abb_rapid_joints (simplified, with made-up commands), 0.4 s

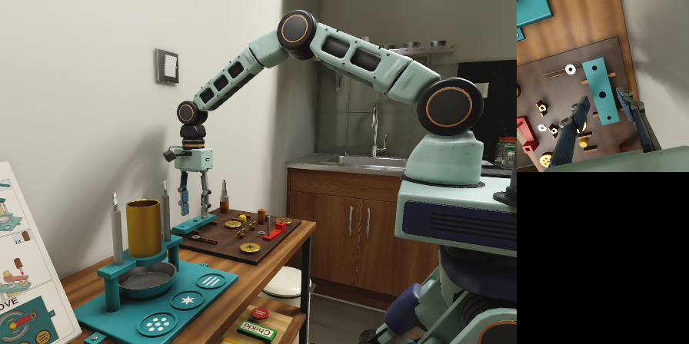R joints 4 57 10 71 -10 53 -84, 647 20 72, 0 1 -100, 100 2 0, 59. Torso joints 349. Base. Camera 78 727 339, 45 -88 -17, -89 -46 1
MoveAbsJ [4.0,56.5,10.0,71.0,-9.8,53.5,-83.8], v10, fine, tool0;
g_MoveTo 58.9;
Set_torso [349.4];
Set_base [0.0,0.0,0.0];

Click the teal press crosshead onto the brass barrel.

MoveAbsJ [3.4,56.8,9.4,71.3,-9.8,52.8,-83.8], v10, fine, tool0;
Set_base [0.0,0.2,0.0];
